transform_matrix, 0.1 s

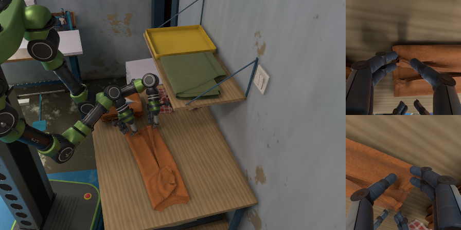R 442 153 894, 7 -1 -100, -83 55 -6, 23, tips 0 -21 145, 12 20 146, -12 19 147. L 556 241 885, -2 -10 -99, 42 -90 9, 22, tips 0 20 145, 12 -19 147, -12 -19 146. Base. Camera 679 -888 2057, -1 72 -70, 100 8 6
right matrix: -0.548 -0.834 0.070 0.442 -0.836 0.549 -0.012 0.153 -0.029 -0.065 -0.997 0.894; gripper: 0.023; thumb: 0.000 -0.021 0.145; index: 0.012 0.020 0.146; middle: -0.012 0.019 0.147
left matrix: 0.907 0.421 -0.019 0.556 0.417 -0.903 -0.103 0.241 -0.060 0.085 -0.995 0.885; gripper: 0.022; thumb: 0.000 0.020 0.145; index: 0.012 -0.019 0.147; middle: -0.012 -0.019 0.146
base: 0.000 0.000 0.000

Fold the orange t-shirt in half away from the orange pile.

right matrix: -0.534 -0.842 0.068 0.438 -0.845 0.535 -0.011 0.178 -0.027 -0.063 -0.998 0.887
left matrix: 0.922 0.386 -0.026 0.555 0.381 -0.918 -0.106 0.247 -0.064 0.088 -0.994 0.883; gripper: 0.023; thumb: 0.000 0.021 0.145
